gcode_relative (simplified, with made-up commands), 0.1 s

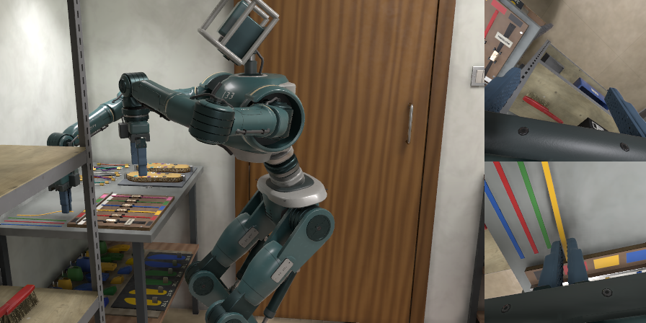R 590 -139 32, 0 0 -100, -47 -88 0, 7. L 401 162 231, 0 0 -100, 0 100 0, 110. Base. Camera 582 1465 582, -33 -91 -26, -94 34 0

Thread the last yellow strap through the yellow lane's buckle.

T1 G91 G1 X-9.9 Y5.4 Z22.0
